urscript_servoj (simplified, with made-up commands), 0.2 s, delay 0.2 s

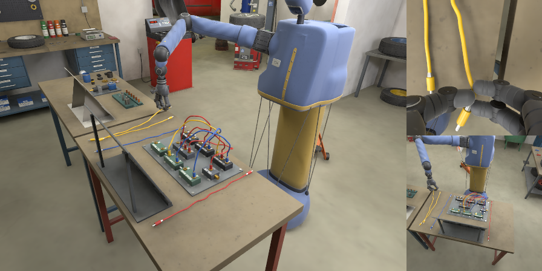R joints 111 61 -124 105 -72 5 -140, 709 -484 41, 1 0 -100, 4 -100 0, 0, tips 0 -10 158, 15 7 160, -15 6 158. Torso joints 693. Base. Camera 1511 997 830, -52 -68 -51, -80 60 1
servoj([1.9329, 1.0590, -2.1578, 1.8331, -1.2561, 0.0885, -2.4422])
rq_move(255)
set_thumb([0.000, -0.010, 0.158])
set_index([0.015, 0.007, 0.160])
set_middle([-0.015, 0.006, 0.158])
set_torso([0.693])
set_base([0.000, 0.000, 0.0000])

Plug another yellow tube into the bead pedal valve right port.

servoj([1.9770, 1.0552, -2.1576, 1.8412, -1.2787, 0.1176, -2.4332])
set_thumb([0.000, 0.008, 0.145])
set_index([0.015, -0.010, 0.150])
set_middle([-0.015, -0.007, 0.151])
set_torso([0.692])
